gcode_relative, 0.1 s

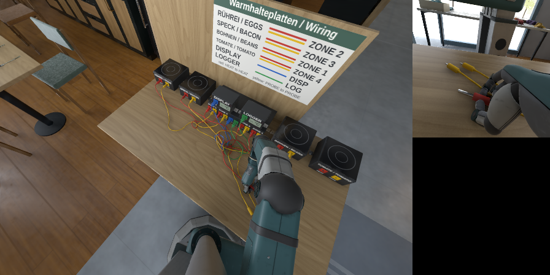R 91 432 796, 43 -30 -85, -57 -82 0, 0, tips 17 37 105, 20 59 107, 6 45 64. Base. Head 108 62. Camera -80 234 1579, -15 45 -88, 95 31 0

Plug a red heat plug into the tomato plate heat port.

G91 G1 X0.0 Y0.0 Z0.0 A0.0 B0.0 C0.0 S0.0
